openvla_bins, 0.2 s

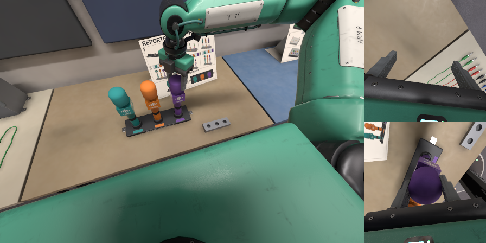R -21 -150 479, 0 50 86, 80 52 -30, 56. L -556 -12 319, 0 51 86, -58 70 -42, 110. Base. Camera 567, 0 -51 -86

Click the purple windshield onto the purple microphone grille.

128 131 132 128 128 128 108 128 128 128 128 128 128 255 128 128 128
